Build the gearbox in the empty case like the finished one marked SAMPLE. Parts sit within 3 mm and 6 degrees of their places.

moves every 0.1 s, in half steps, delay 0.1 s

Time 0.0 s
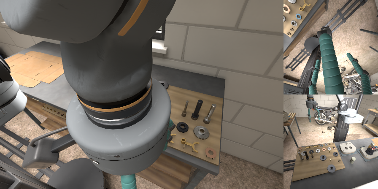C545 R494572276501600500590499457128e444476297

hold
R500504500
R500514500e500514500
R500528500e500530500
R500540500e500540500
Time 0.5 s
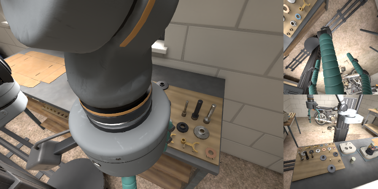C545 R494574276501600500590499457128e444477296

R500548500e503542499
R500548500e503542499
R500546500e500542500
R500542500e500542500
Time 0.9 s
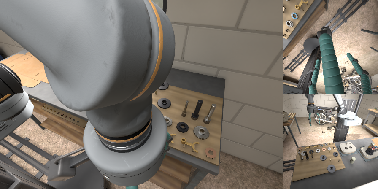C545 R494584275501600500590499457128e444486296

R500540500e500540500
R500536500e499538502
R500538500e499538502
R500538500e500540500
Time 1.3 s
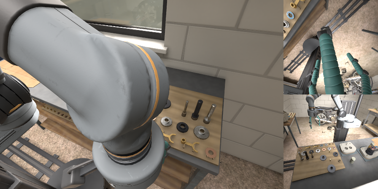C545 R494593275501600500590499457128e444495296

R500540500e500540500
R500538500e498540499
R500540500e500540500
R500538500e500540500
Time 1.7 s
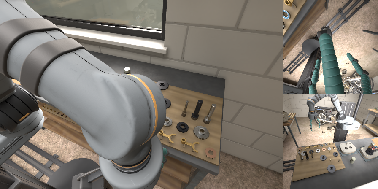C545 R494602276501600500590499457128e444503296

R500530500e497538501
R500518500e495528501
hold
hold
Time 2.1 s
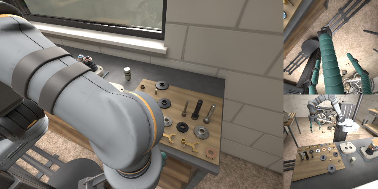C545 R494607276501600500590499457128e443511297

hold
hold
hold
R502502524500500500460
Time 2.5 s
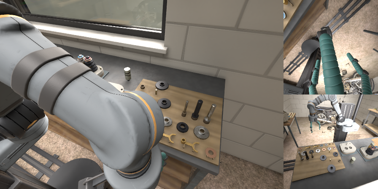C545 R494607276501600500590499457128e443511297

R505504554500500500460
R507508583500500500460
R507508599500500500460
R507508606499500502460
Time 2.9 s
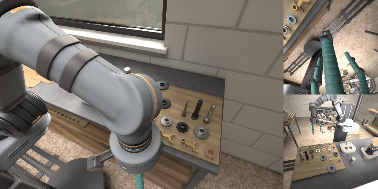C545 R495608289501600500590499457108e443510302

R509508607499500502460
R511510608500500500460
R509510607500500500463
R507508606
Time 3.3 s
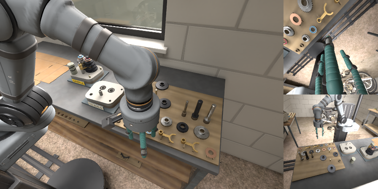C545 R497610312501600499590499457071e445509316

R507508606
R510510606
R509510607
R509508607
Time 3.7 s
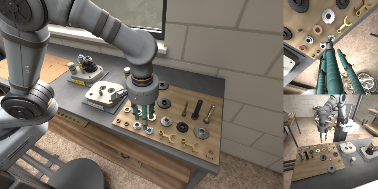C545 R498612335500600499590500457048e447510329

R507508606
R508510602
R509510596
R507512571
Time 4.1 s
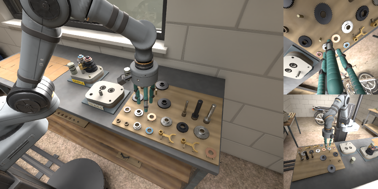C545 R500614358500600499590500457048e449513343

R504516544
R502516520
R500512507
R500510500
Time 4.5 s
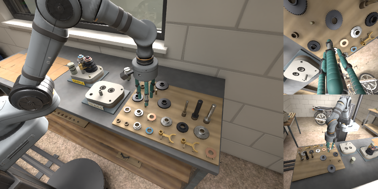C545 R500617367500600499590500457048e451516350

hold
hold
R500500500
hold
hold
